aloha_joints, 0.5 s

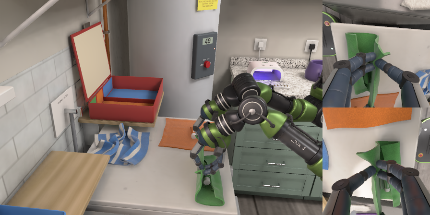R joints -24 -2 119 -20 -69 -157, 512 -81 104, 21 0 -98, -98 0 -21, 0, tips 0 -9 143, 12 8 144, -12 8 144. L joints -23 -2 119 -19 -69 -159, 517 87 106, 20 0 -98, 98 -1 20, 0, tips 0 7 142, 12 -9 145, -12 -8 145. Torso joints 670. Base. Camera 561 791 628, 11 -90 -42, -99 -13 1
[-0.395, -0.032, 2.081, -0.326, -1.199, -2.775, 0.00, 0.000, 0.007, 0.142, 0.012, -0.009, 0.145, -0.012, -0.008, 0.145, -0.418, -0.042, 2.083, -0.353, -1.197, -2.739, 0.00, 0.000, -0.009, 0.143, 0.012, 0.008, 0.144, -0.012, 0.008, 0.144, 0.670, 0.000, 0.000, 0.000]

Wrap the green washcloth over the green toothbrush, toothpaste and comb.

[-0.395, -0.034, 2.082, -0.328, -1.197, -2.774, 0.00, 0.000, -0.002, 0.138, 0.012, -0.001, 0.141, -0.012, -0.001, 0.141, -0.416, -0.043, 2.084, -0.352, -1.193, -2.738, 0.00, 0.000, 0.001, 0.138, 0.012, 0.002, 0.142, -0.012, 0.001, 0.141, 0.670, 0.000, 0.000, 0.000]
